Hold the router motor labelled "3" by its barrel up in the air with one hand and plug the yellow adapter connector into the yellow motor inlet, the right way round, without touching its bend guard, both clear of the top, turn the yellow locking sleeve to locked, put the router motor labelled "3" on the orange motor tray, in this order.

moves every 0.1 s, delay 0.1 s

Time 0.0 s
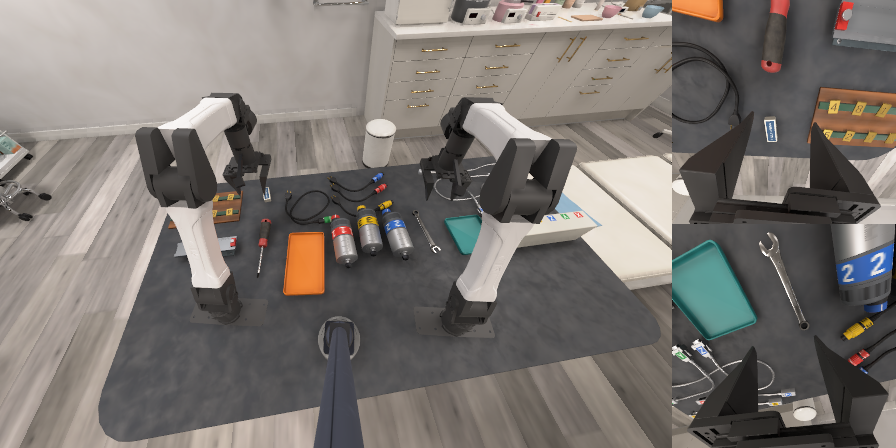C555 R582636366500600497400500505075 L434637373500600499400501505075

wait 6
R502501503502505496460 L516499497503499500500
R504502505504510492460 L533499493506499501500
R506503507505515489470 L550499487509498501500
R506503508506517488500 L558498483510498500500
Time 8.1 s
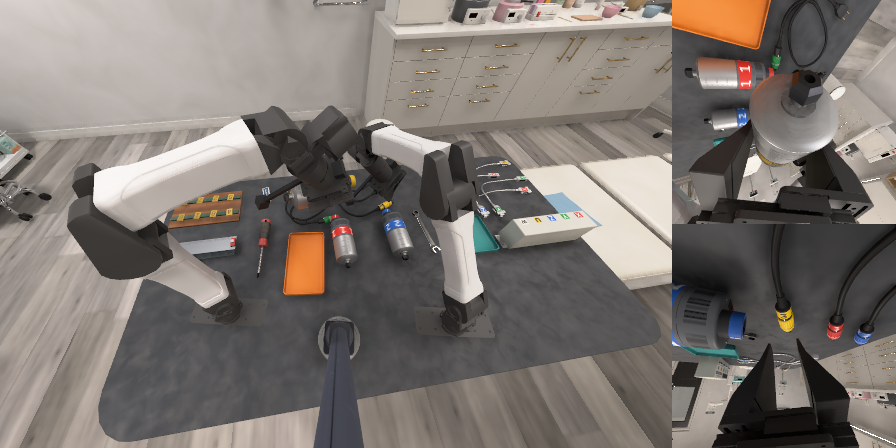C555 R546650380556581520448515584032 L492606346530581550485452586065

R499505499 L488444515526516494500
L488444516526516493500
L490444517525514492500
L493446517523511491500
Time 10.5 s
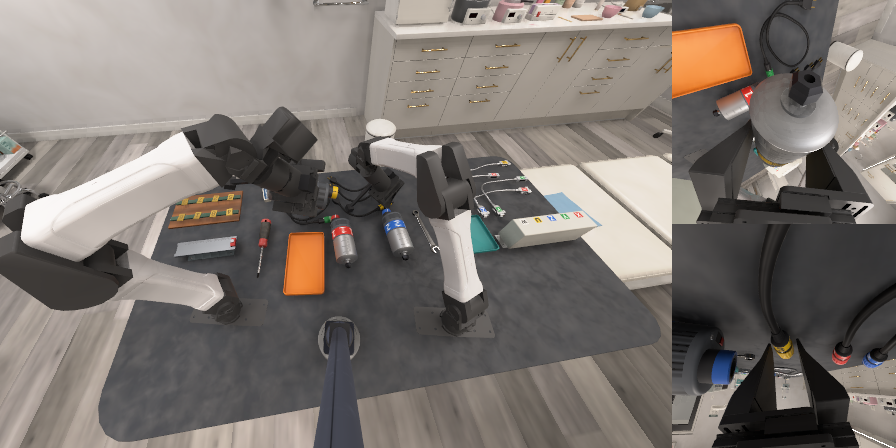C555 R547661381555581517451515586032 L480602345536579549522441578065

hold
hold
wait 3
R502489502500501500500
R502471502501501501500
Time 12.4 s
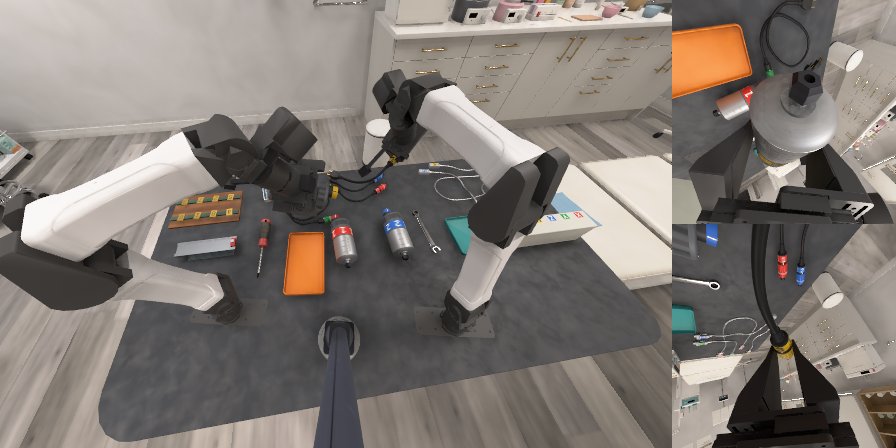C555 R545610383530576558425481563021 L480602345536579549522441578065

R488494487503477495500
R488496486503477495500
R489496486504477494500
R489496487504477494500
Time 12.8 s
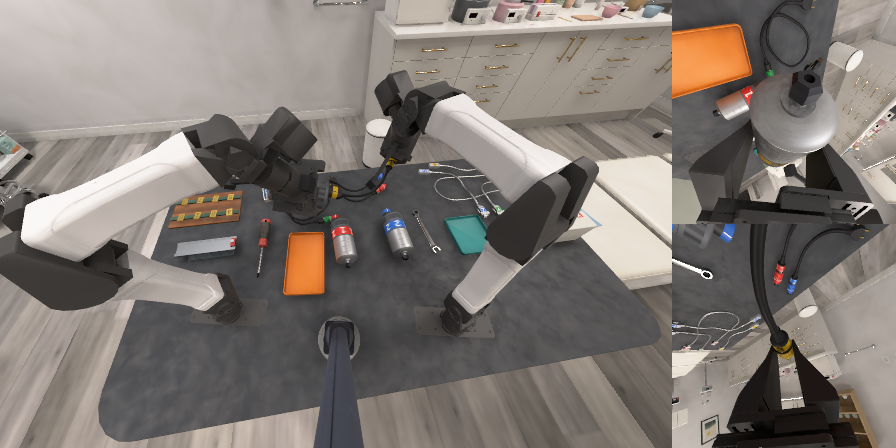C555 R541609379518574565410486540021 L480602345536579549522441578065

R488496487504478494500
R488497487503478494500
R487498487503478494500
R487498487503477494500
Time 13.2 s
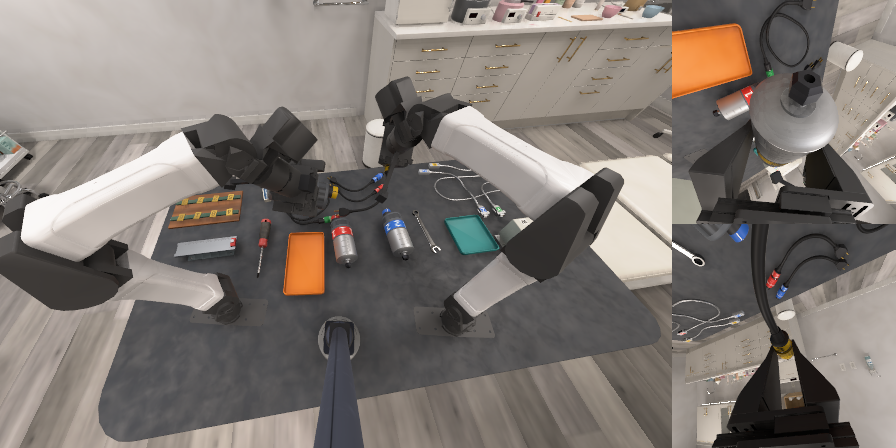C555 R538609374506571570401493515021 L480602345536579549522441578065

R487498486504477494500
R488497485504478494500
R489496485505478494500
R488496486506478494500
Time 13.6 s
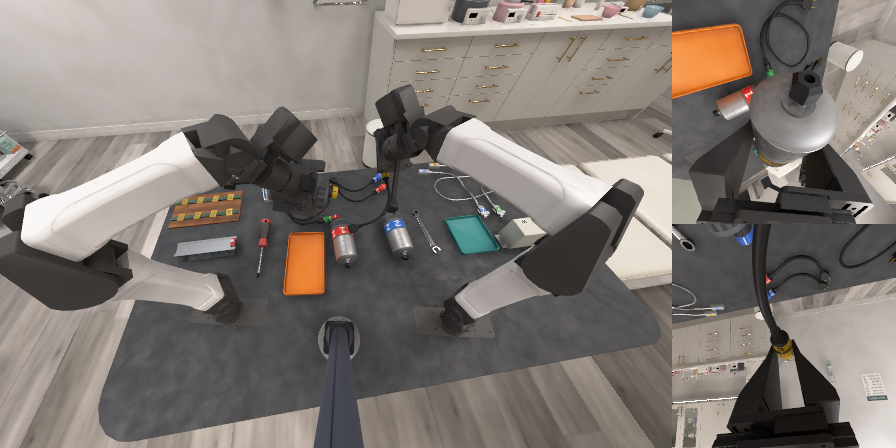C555 R534609369492569572401501488021 L480602345536579549522441578065

R489496486507479493500
R489497486508479493500
R489496486508479493500
R489496486509479493500
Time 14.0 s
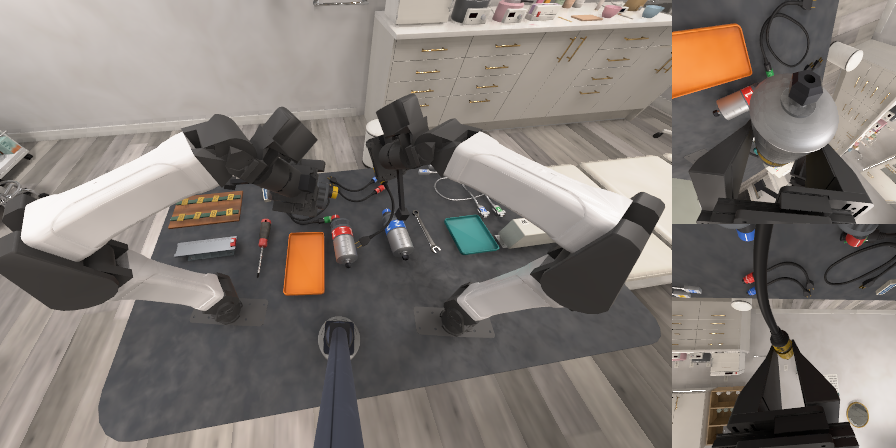C555 R531609364480565573407511465021 L480602345536579549522441578065

R489495486509479493500
R489496485510479494500
R488496486511480494500
R488496486511480494500
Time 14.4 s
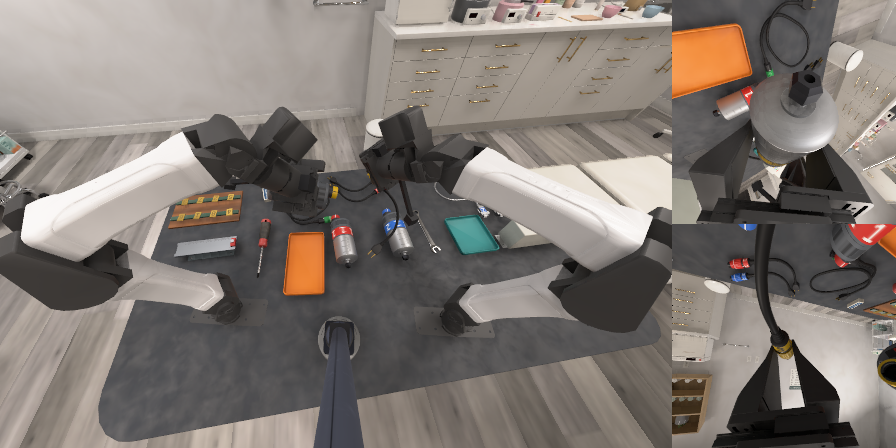C555 R527609359467561573420523445021 L480602345536579549522441578065

R489496487512480493500
R489496488512480493500
R489497487513481494500
R488496487513481494500
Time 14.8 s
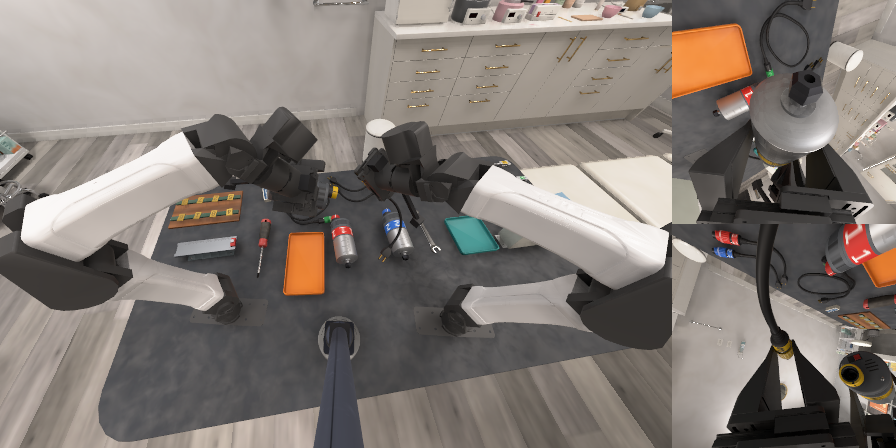C555 R524608354456555571437537432021 L480602345536579549522441578065

R489496486514481494500
R490496486514481494500
R490497485515482494500
R490496486515482495500
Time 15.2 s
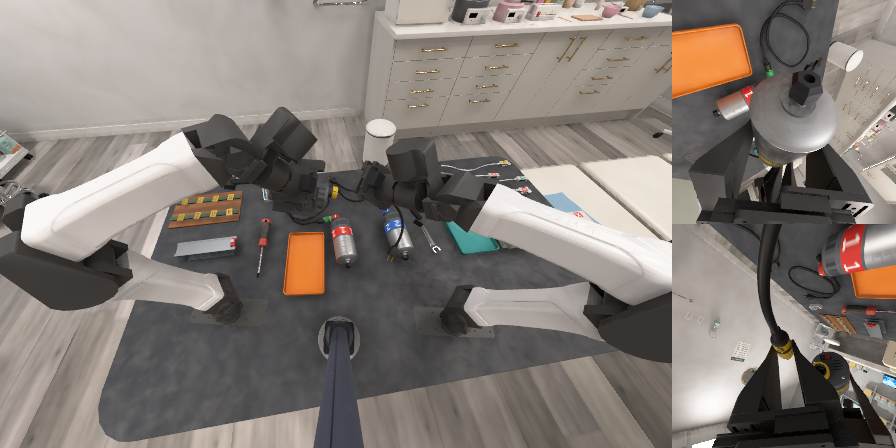C555 R520608349445549567457552426021 L480602345536579549522441578065

R490496487514483496500
R491495489513485496500
R493495491511489497500
R494495493509491498500
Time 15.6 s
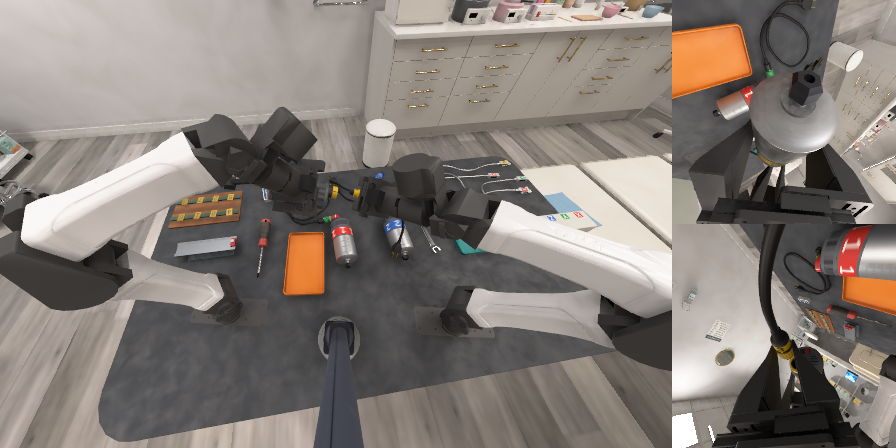C555 R518608345435543563474565428021 L480602345536579549522441578065

hold
hold
hold
hold
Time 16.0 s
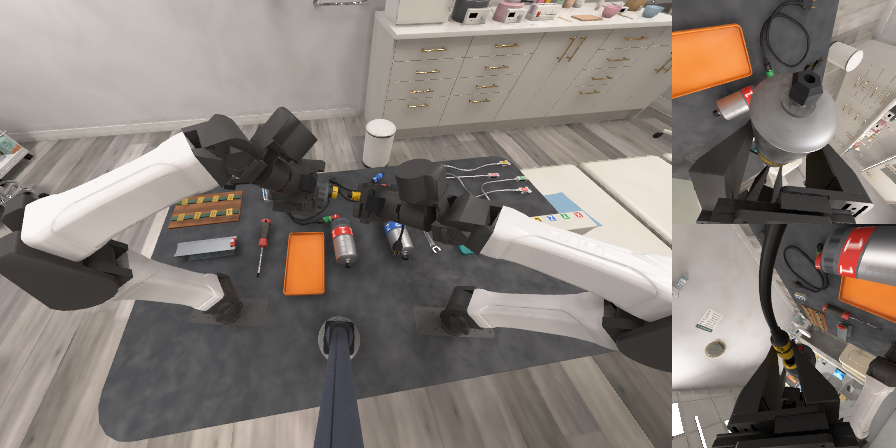C555 R517608344433542561479569430021 L480602345536579549522441578065

R489494501499499503500
R481493502496499505500
R479491503
R482490503499500504500
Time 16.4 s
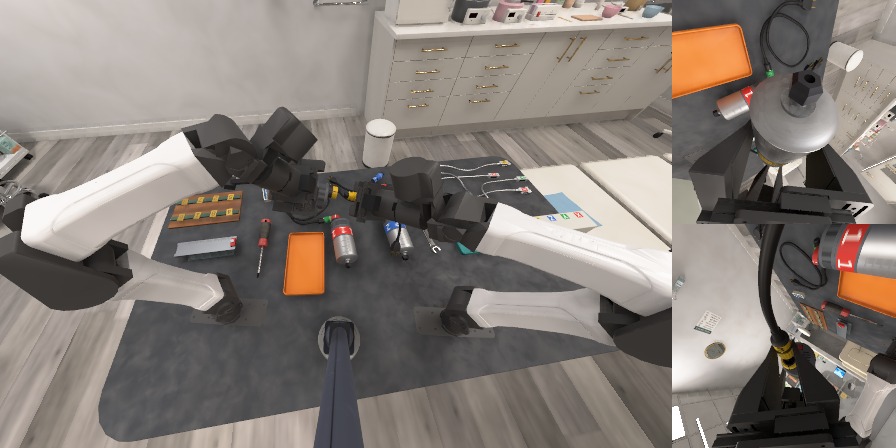C555 R514608344432543559478566428021 L480602345536579549522441578065

hold
R493492502
R496493501501501502500
hold
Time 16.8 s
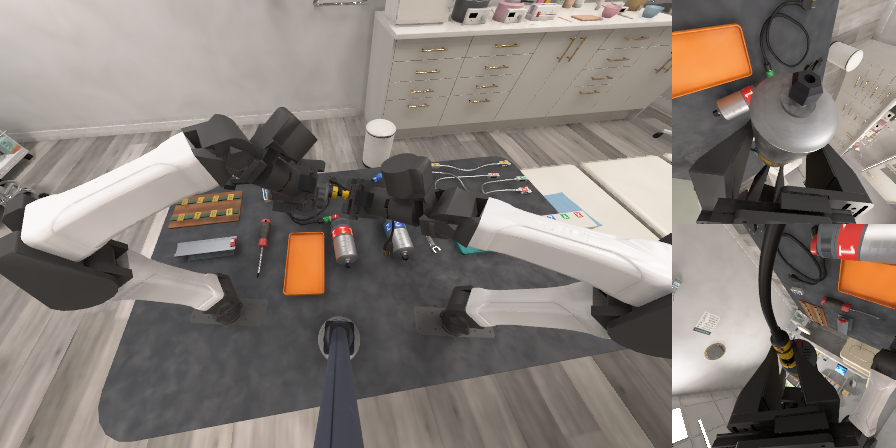C555 R511607344431543559478565427021 L480602345536579549522441578065

hold
R498494502
hold
hold
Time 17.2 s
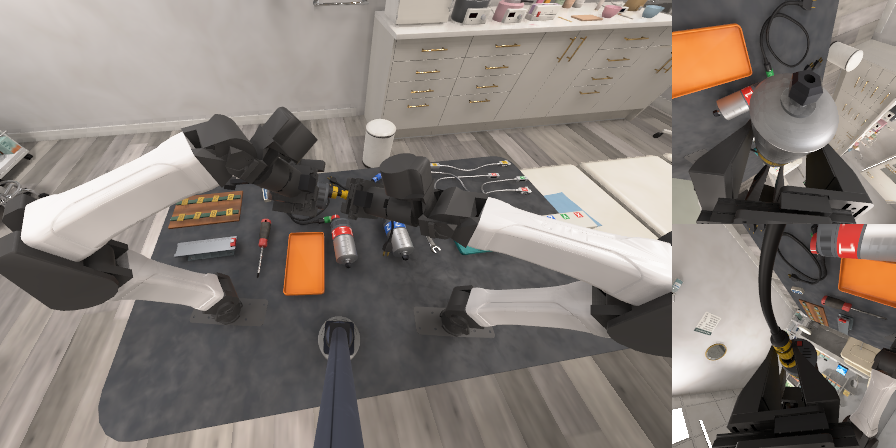C555 R510607344431543559477564427021 L480602345536579549522441578065

hold
hold
hold
hold
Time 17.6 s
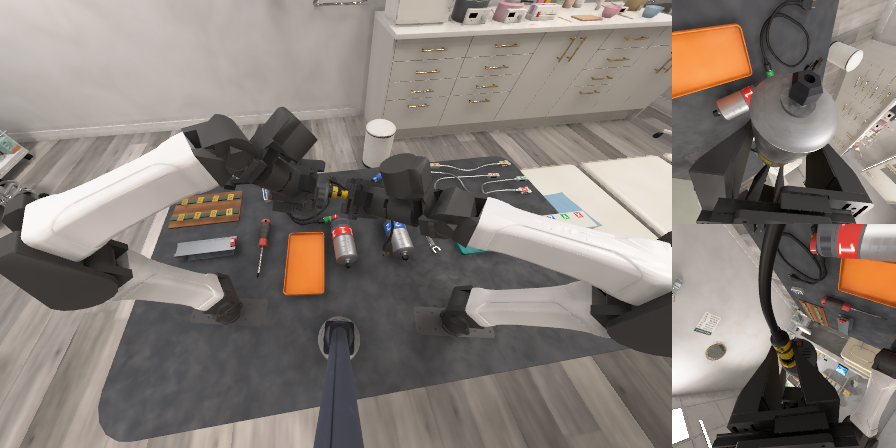C555 R510607344431543559477564427021 L480602345536579549522441578065

hold
hold
R497493502
R496493502
R495492502501499502500
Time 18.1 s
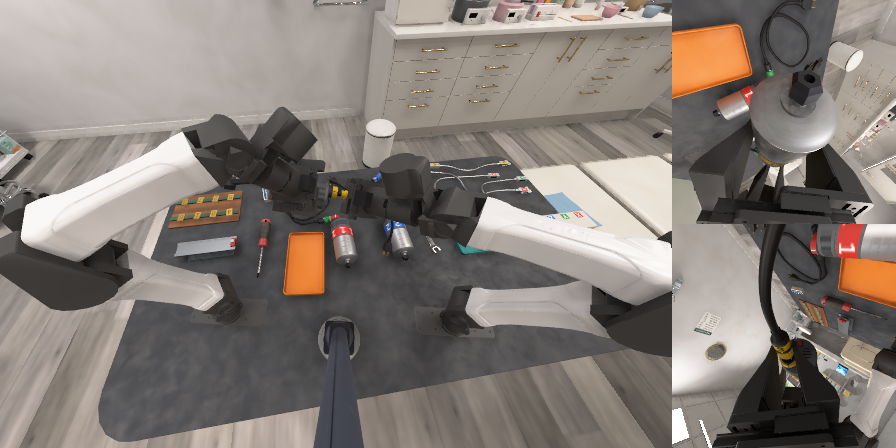C555 R510607344431543559477564427021 L480602345536579549522441578065

R494492501
R493492501
R494493501
R496493501
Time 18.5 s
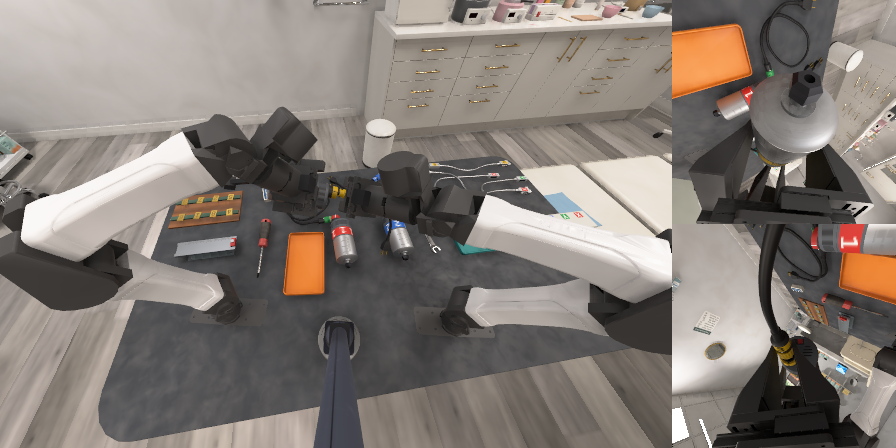C555 R509606344431542558477564427021 L480602345536579549522441578065

hold
hold
hold
hold
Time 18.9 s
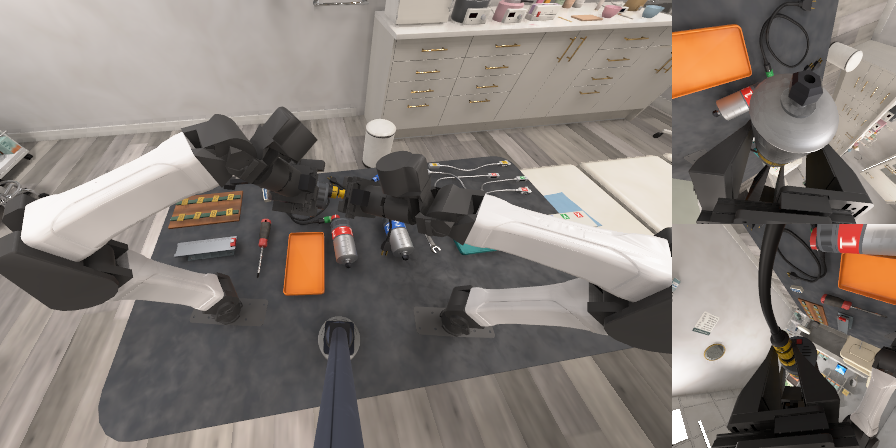C555 R509606344431543558478564426021 L480602345536579549522441578065

hold
R485483500503497506500 L518452518517500482500
R474472497505495510500 L527452517516503479500
R464462494507491515500 L535451516516505476500
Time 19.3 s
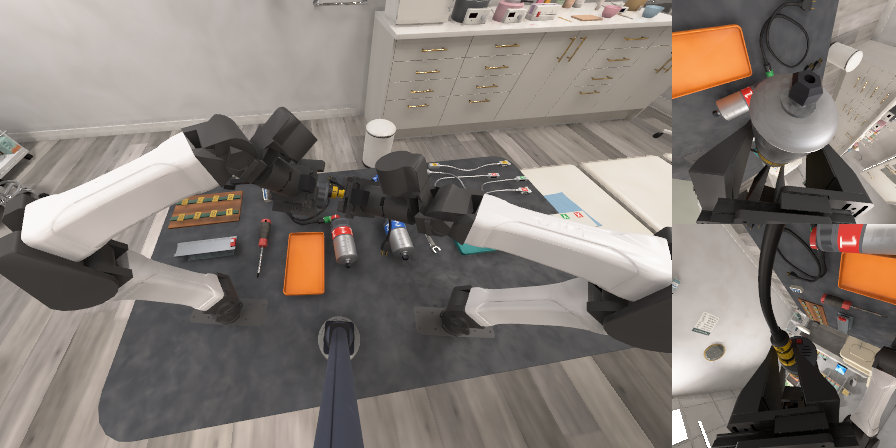C555 R508606344431543558478564426021 L480602345536579549523441578065

R455451489508488519500 L546448514515508473500
R449439485510484524500 L555445513515511470500
R446428481512480528500 L564442511515513467500
R440417475514476532500 L573440509514517464500
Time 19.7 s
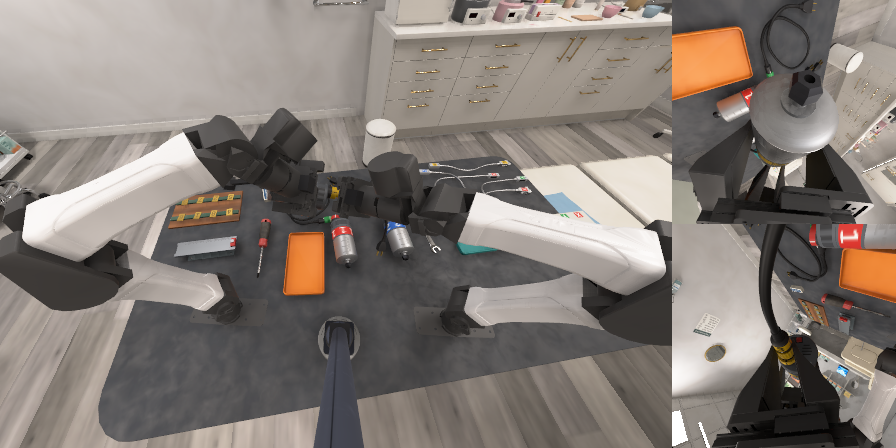C555 R506606344431543558477563426021 L481603345537579549523442578065

R433406470516472536500 L582437507514520461500
R428395466518468540500 L591435503513522459500
R425386462520466544500 L598433500513524456500
R426384462520465544500 L598432500513524456500
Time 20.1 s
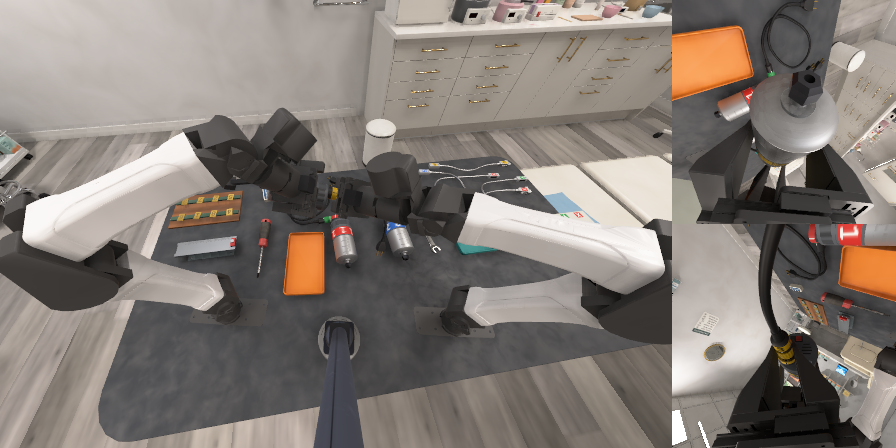C555 R504605343429541558477563426021 L482603345538579548524442578065

R429387463520466543500 L596433501
R434399468518470538500 L586436503514520460500
R441413474515475533500 L575439507514517463500
R448426480513479528500 L565442510515513467500
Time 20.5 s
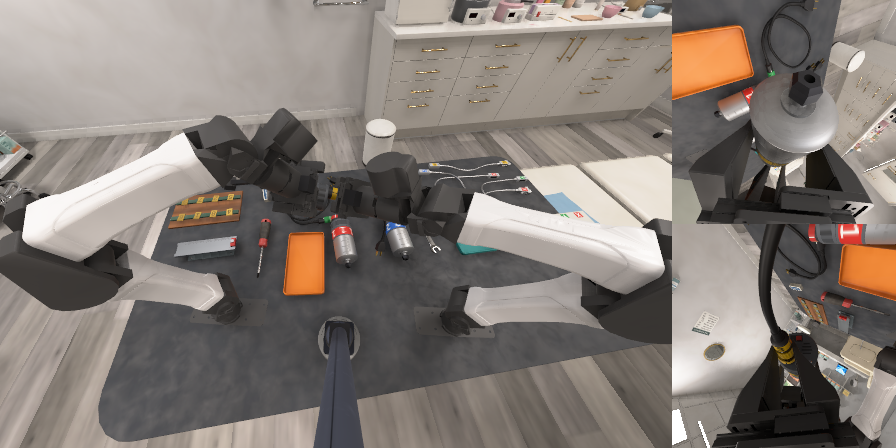C555 R504606343430542558477563426021 L482603344538579548524442578065

R457438486511484523500 L554445513515510470500
R467451492508488518500 L543447515516506474500
R478464496506492513500 L532448517517503477500
R488477500504496507500 L520450518518499481500
R497487502503500503500 L511451518518497484500
R499488503502501502500 L509451518518496484500
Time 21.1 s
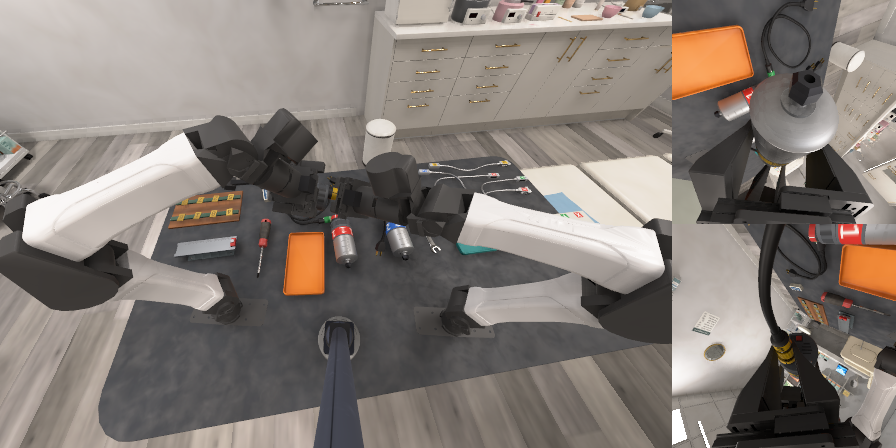C555 R505606343431543558477564426021 L481603344536580548523442578065

R499489502
hold
hold
hold
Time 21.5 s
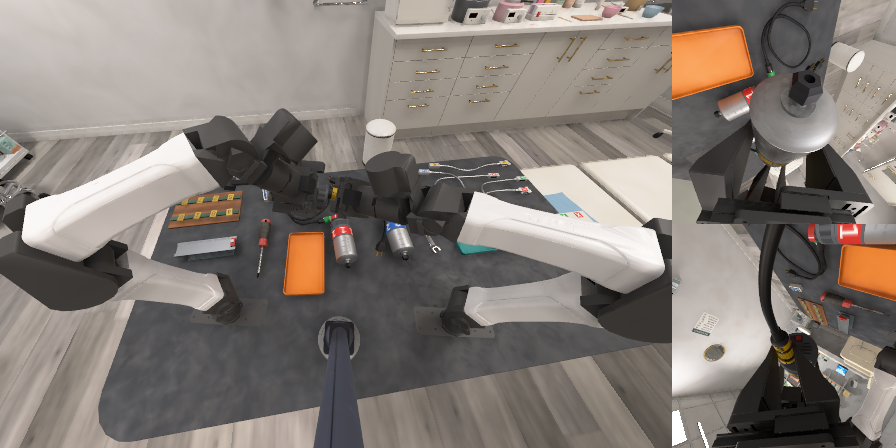C555 R505606344432543559477564426021 L480603344536580549523442578065

hold
hold
R500495501496499501500 L512448519521498483500
R501499500490499501500 L514444519524498482500
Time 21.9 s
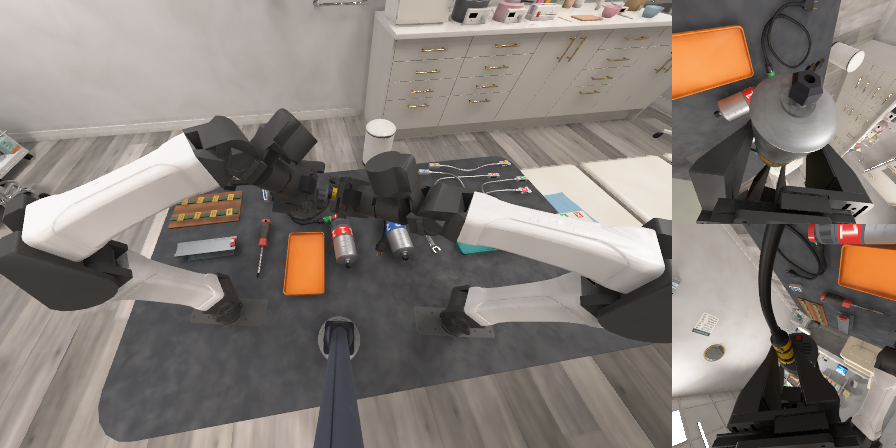C555 R505606344432543559477564426021 L480603344536580549523442578065

R500500499484497501500 L514442520526499481500
R500500500481497502500 L513440521527499481500
R499500500479496502500 L512439522527500480500
R499499500479496502500 L511437522528500480500
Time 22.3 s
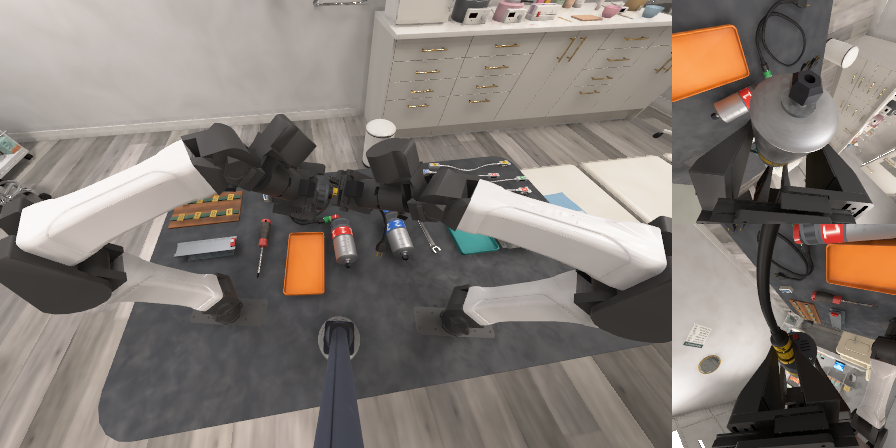C555 R506606343430551549479552417021 L481602345537576553524437574065

R499498501479496503500 L511435522528500479500
R499498501479496503500 L511433522529499479500
R500497501479496503500 L511431521529499478500
R500497501479496503500 L510429520529499478500
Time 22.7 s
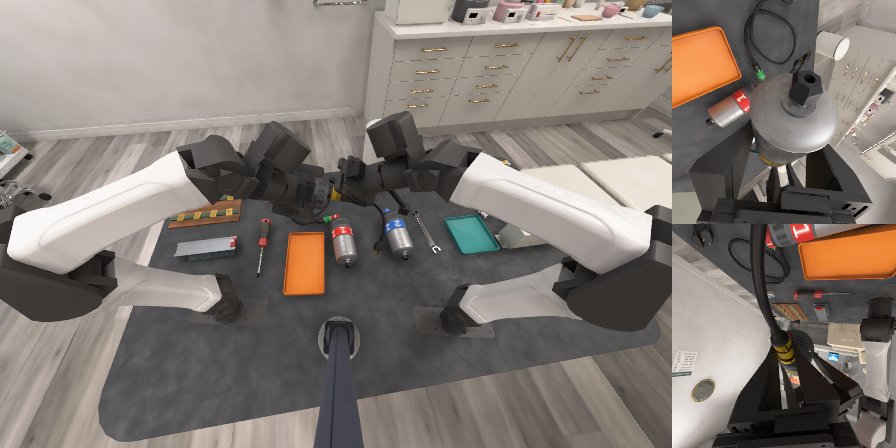C555 R505606343426560531483529406021 L480602346540571558527431567065

R499497501479495504500 L510427520529499477500
R499497501480495504500 L509426519529499477500
R500497501480495504500 L509424518529499476500
R500496500480495504500 L508422517529499475500
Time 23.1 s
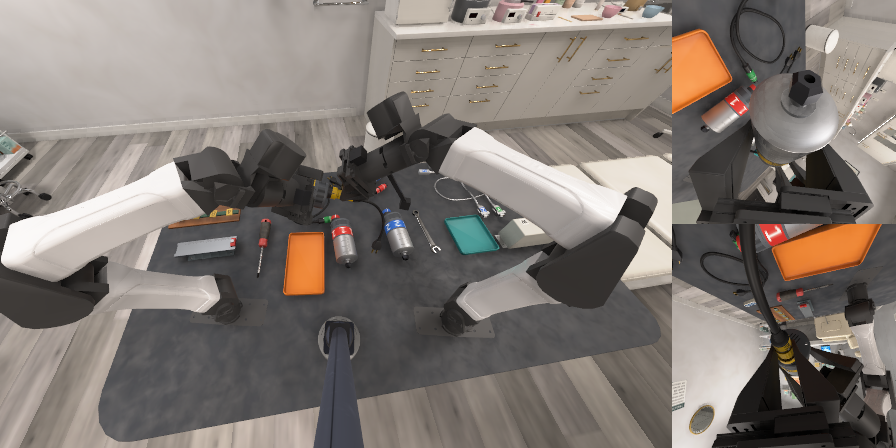C555 R505606343423563512489504401021 L480601347542565563530425558065

R499496501480495504500 L507421516529499475500
R499496501480495504500 L507420516529499475500
R499496501480495505500 L506418515529498474500
R499496502481495505500 L505416515529498474500
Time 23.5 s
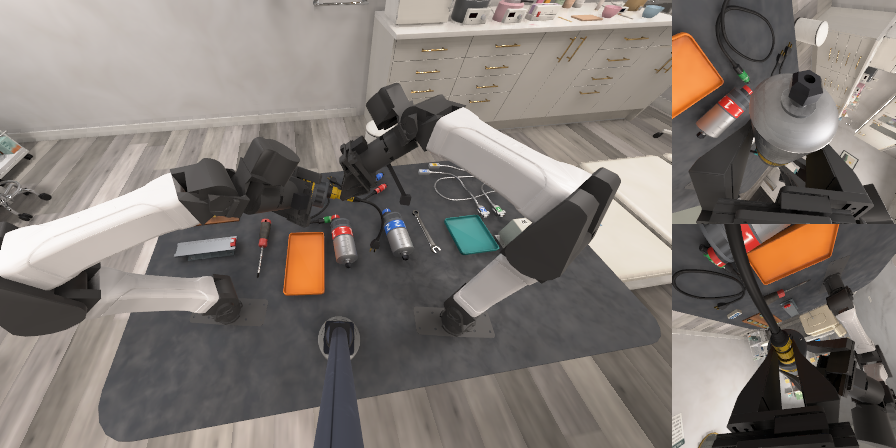C555 R505606342421561492494479402021 L480600348546559566532419550065

R499496502484495505500 L504416515529498473500
R500497502486496504500 L503416515528497473500
R505501502491498501500 L497415515527494474500
R508504501494500498500 L491414516525491475500
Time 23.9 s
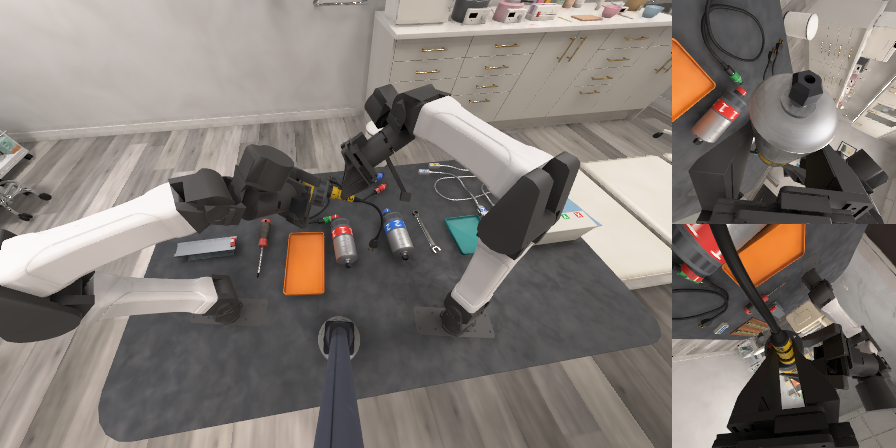C555 R505605342420554475500458409021 L480599349548553570533415542065

R504500501497500500500 L496414514524493474500
R499496501498500503500 L503416512523496474500
R498496501 L504416512523497474500
hold
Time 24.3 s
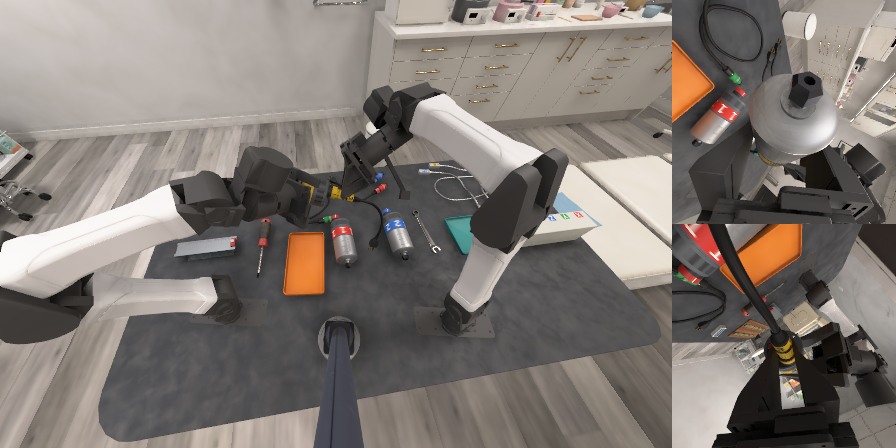C555 R505606342420554473502457410021 L480600349548553570532415542065

R499496501
hold
R500500500500500500500 L500500500500500500500
hold
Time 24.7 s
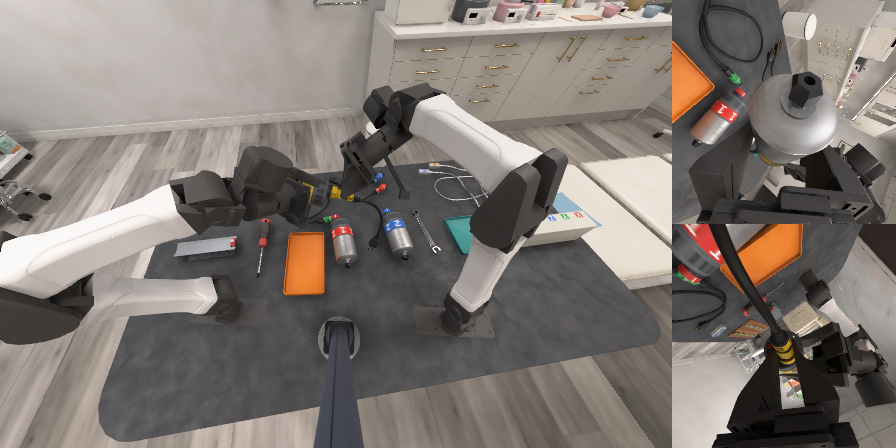C555 R505606343420554473502457410021 L480600349548553570533415542065

hold
hold
hold
hold
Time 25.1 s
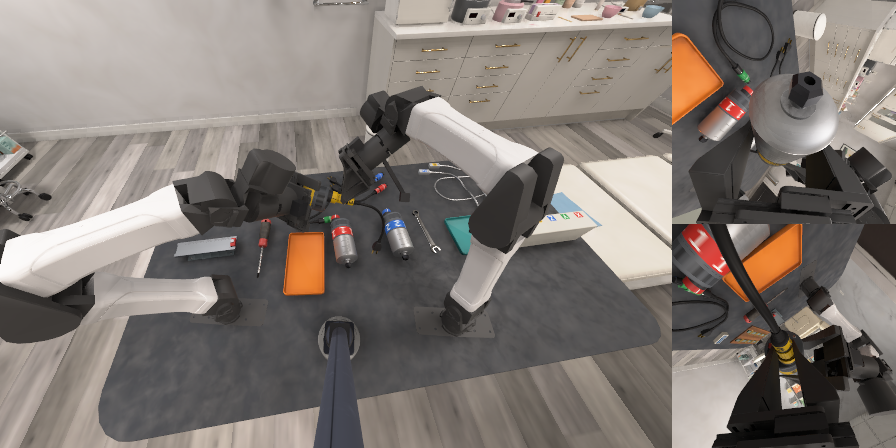C555 R505608341423557472500456410021 L481604348549558566533418548065

hold
hold
hold
hold
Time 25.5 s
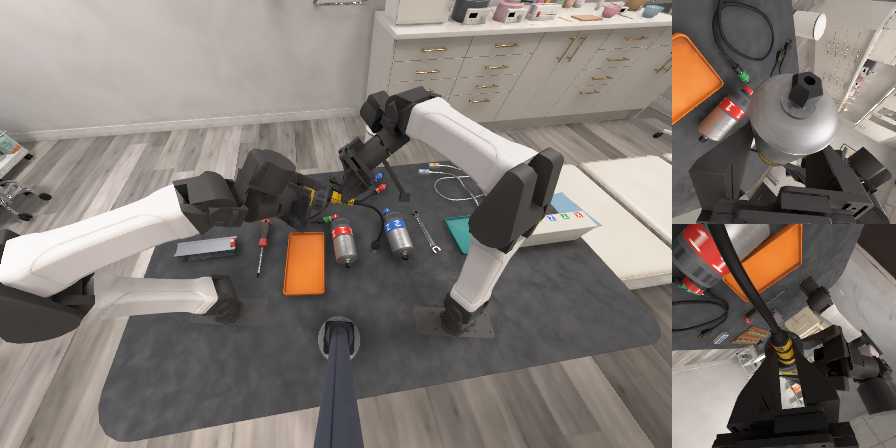C555 R505608341423557472500456410021 L481604348549558566533418548065

L501463509514499494500
L504444511520498488500
L504424514525497482500
L505409515528497476500
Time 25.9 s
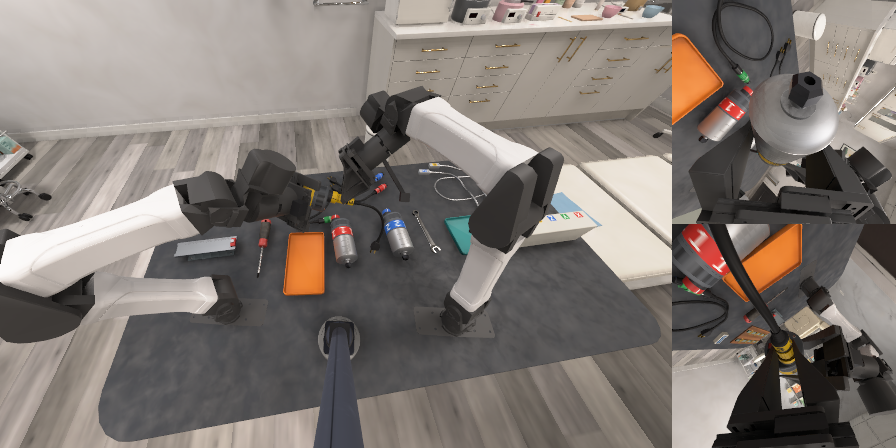C555 R505608341423557472500455410021 L481603348548557566533418547065

L505408514527497474500
L506410513525497473500
hold
hold
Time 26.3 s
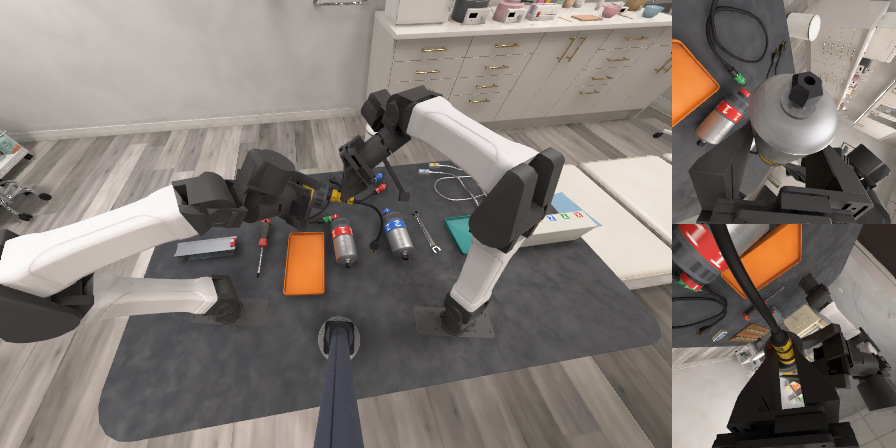C555 R505608342422555472501456410021 L481601349548555569534416543065

hold
hold
hold
hold
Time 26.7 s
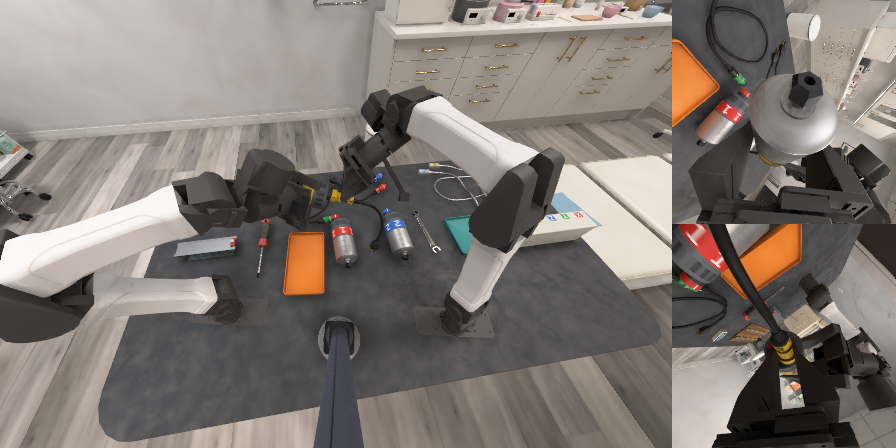C555 R505608342422555472501456410021 L481601348548555569534416543065

hold
hold
R500491505501501504529
R501487507501501505500
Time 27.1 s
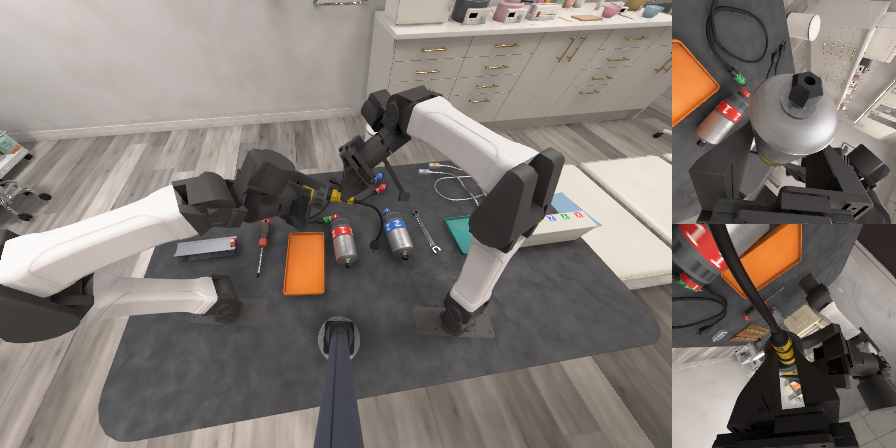C555 R505607342422555472501456410021 L481601349548555569534416543065

R509481508503501507500
R518478508506501507500
R530477511507502507500
R538476516508504507500 L506412512523496472500
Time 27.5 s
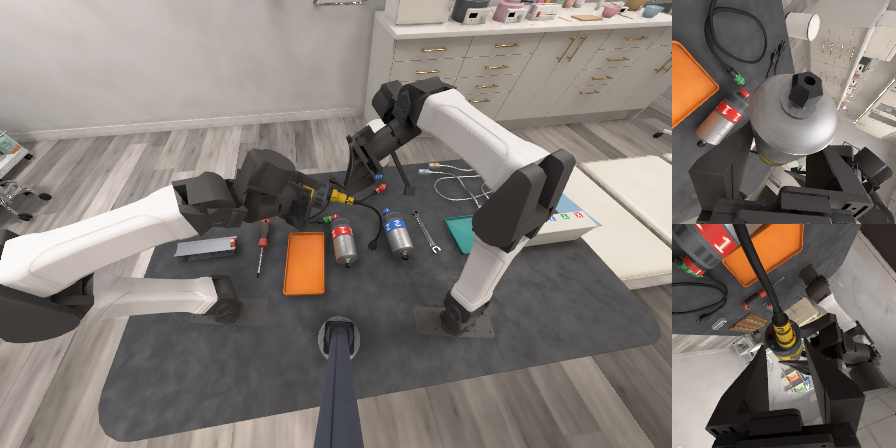C555 R509602345418551475502460408050 L481601349548555569535416542065

R544479522508508507500 L507407510521493470500
R544485526507512505500 L507402508519488468500
R542492528504514503500 L506400507514484465500
R537498526500514501500 L505403507510482462500
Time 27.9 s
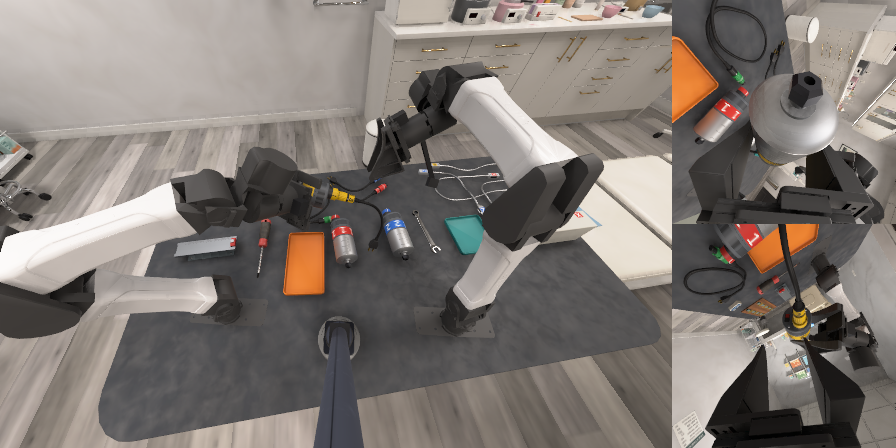C555 R523597353413547488495467406050 L481599347546555570532416545065

R531500522499512500500 L504410507507481461500
R524501517498510500500 L504417506506481462500
R516501511 L505421506505481464500
L506423506504481464500
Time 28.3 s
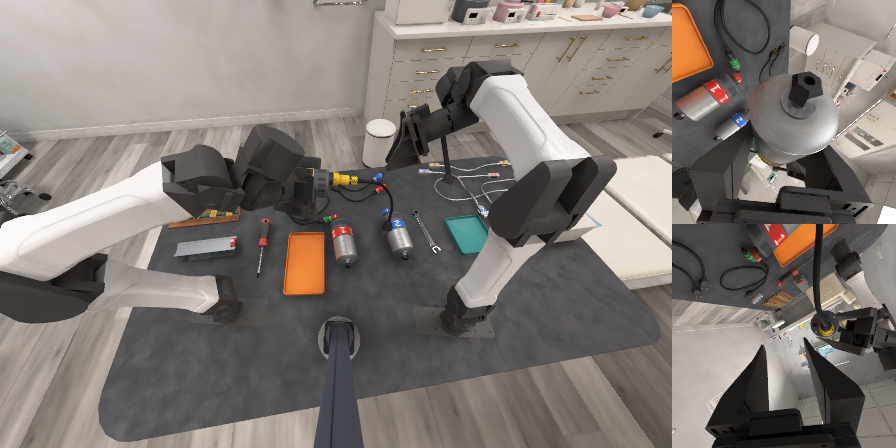C555 R534597360412547500482467407050 L481592345542557571511420559065

L506425507503481464500
L506427508503481464500
L506429508503481465500
L506432508504480466500
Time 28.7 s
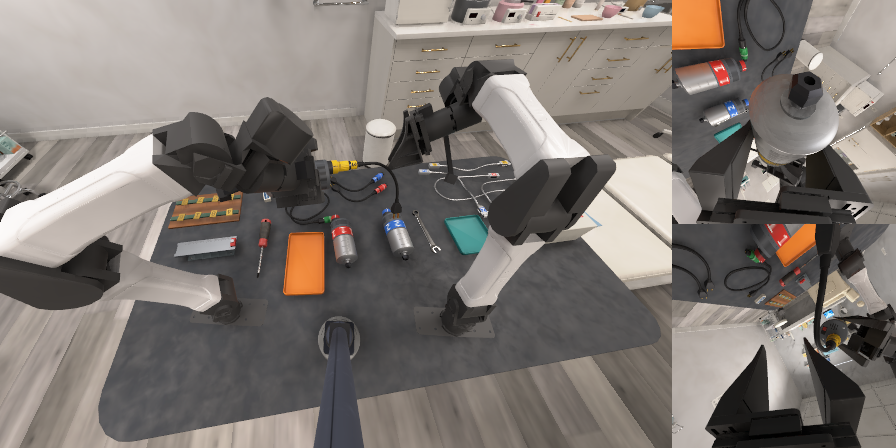C555 R535597361412548501481466408050 L481588342537563568489430571065

L505435509505479468500
L505439510506478469500
L504444510506477469500
L505449511507476469500
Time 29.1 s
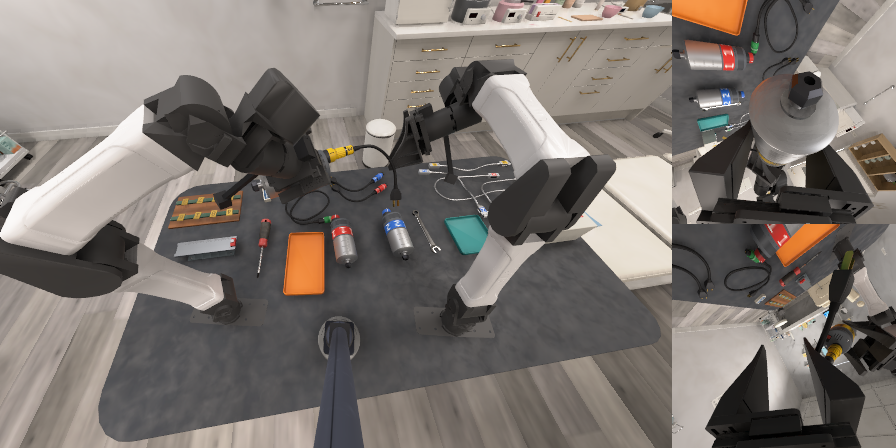C555 R535597361412548501481466408050 L481584339532569565467444576065

L504454512507475469500
L504459513508475470500
L506465513508475472500
L506470513508475473500
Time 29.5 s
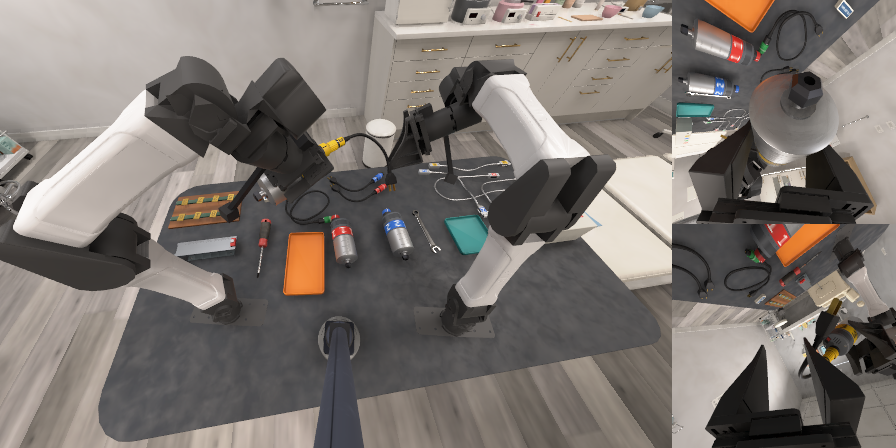C555 R535597361412548501481466408050 L480585336526572564444458571065

L508474512508476473500
L508475511509476473500
L507478512510476474500
L505481512509475475500
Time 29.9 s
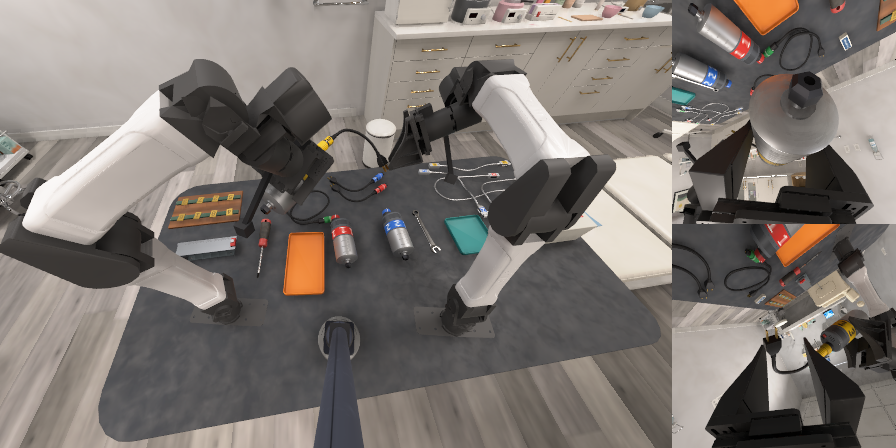C555 R535597361412548501481466408050 L481589334520575563424471558065

L505482512509476476500
L505481512509476476500
L505481512509476476500
L505484511509476476500
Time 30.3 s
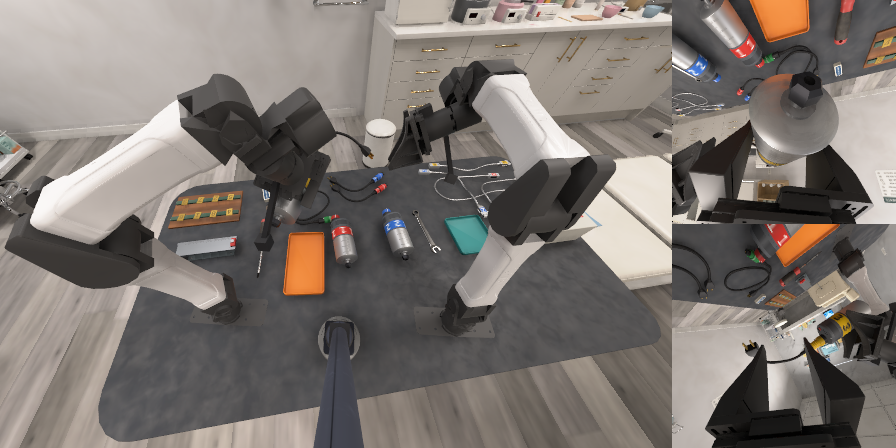C555 R535597361412548501481466408050 L481595332513578562409484539065

L507491512510476477500
L508499514511476478500
L509511517512478480500
L510521519512482482500
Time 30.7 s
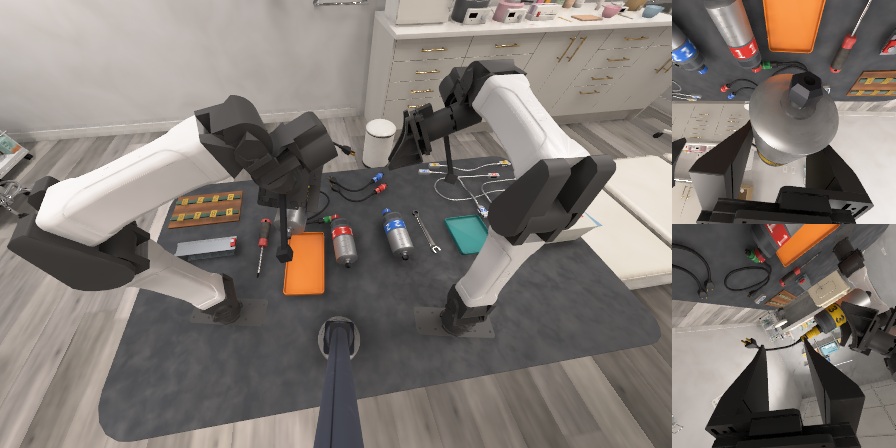C555 R535597361412548501481466408050 L481603330506580560401495516065

L511529521512487485500
L513531523512491488500
L513529525512494490500
L512525527513495491500
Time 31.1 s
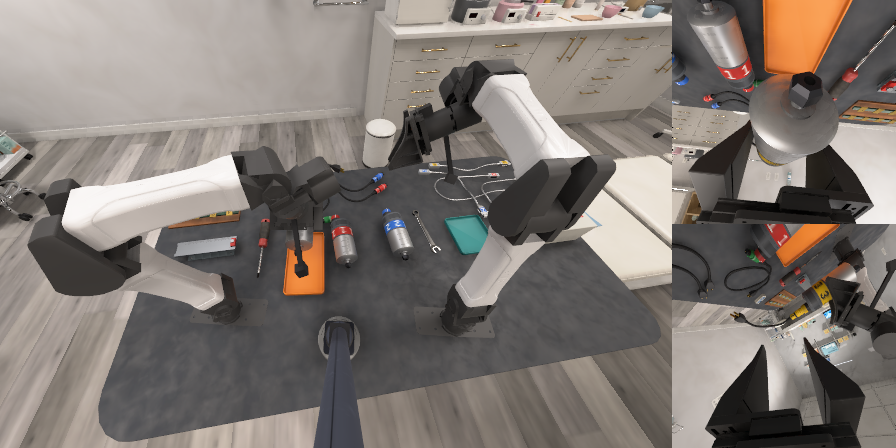C555 R535597361412548501481466408050 L481623330502582558400498505065

L512516527
L513506527513496491500
L514492525
hold
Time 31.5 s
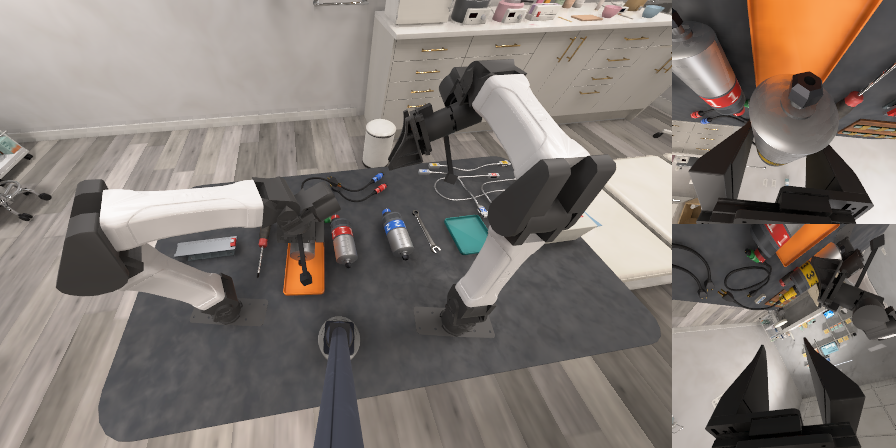C555 R535597361412548501481466408050 L481639331500583556400497504065

hold
hold
hold
hold
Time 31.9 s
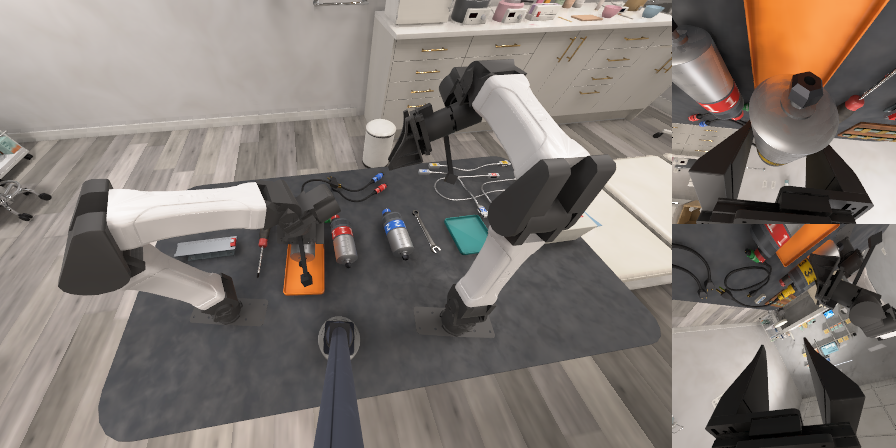C555 R535597361412548501481466408050 L481640331500583556400497504065

hold
hold
hold
hold
